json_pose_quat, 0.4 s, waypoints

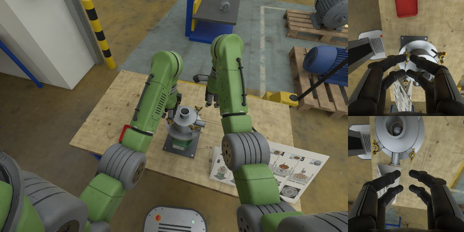R 566 -111 1097, -1 -1 -100, 100 2 -1, 16, tips 18 -18 146, 18 14 146, -18 14 146, -18 -14 146. L 497 65 1078, 0 0 -100, 98 -19 0, 6, tips 18 14 144, 18 -8 143, -18 -8 143, -18 8 143. Base. Head 6 56. Camera 105 7 1648, 56 5 -83, 10 -100 0
{"right": {"position": [0.566, -0.111, 1.097], "rotation": [0.003, -0.701, -0.713, 0.008], "gripper": 0.016, "thumb": [0.018, -0.018, 0.146], "index": [0.018, 0.014, 0.146], "middle": [-0.018, 0.014, 0.146], "ring": [-0.018, -0.014, 0.146]}, "left": {"position": [0.497, 0.065, 1.078], "rotation": [0.001, 0.773, 0.635, 0.000], "gripper": 0.006, "thumb": [0.018, 0.014, 0.144], "index": [0.018, -0.008, 0.143], "middle": [-0.018, -0.008, 0.143], "ring": [-0.018, 0.008, 0.143]}, "base": [0.000, 0.000, 0.000], "head": [0.097, 0.975]}

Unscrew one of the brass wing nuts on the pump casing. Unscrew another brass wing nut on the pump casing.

{"right": {"position": [0.584, -0.066, 1.083], "rotation": [0.002, -0.767, -0.642, 0.002], "gripper": 0.018, "thumb": [0.018, -0.017, 0.147], "index": [0.018, 0.017, 0.147], "middle": [-0.018, 0.017, 0.147], "ring": [-0.018, -0.017, 0.147]}, "left": {"position": [0.497, 0.066, 1.078], "gripper": 0.019, "thumb": [0.018, 0.017, 0.147], "index": [0.018, -0.017, 0.147], "middle": [-0.018, -0.017, 0.147], "ring": [-0.018, 0.017, 0.147]}}
